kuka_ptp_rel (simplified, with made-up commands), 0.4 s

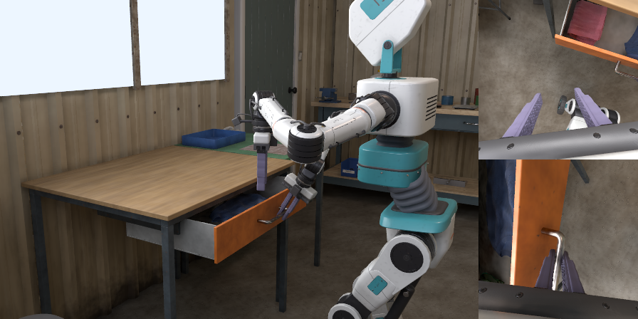R joints 70 10 -113 96 34 -73 16, 456 0 678, 50 1 -87, -87 -1 -50, 14. L joints 47 74 -36 123 87 -106 68, 355 352 908, 1 0 -100, 42 -91 0, 70. Torso joints 316. Base. Camera -344 1608 1303, 52 -83 -22, -85 -53 0

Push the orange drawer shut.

R: PTP_REL {A1 -0.87, A2 -1.39, A3 -0.77, A4 -5.37, A5 -6.18, A6 1.47, A7 1.15}
R: GRIP(0.0)
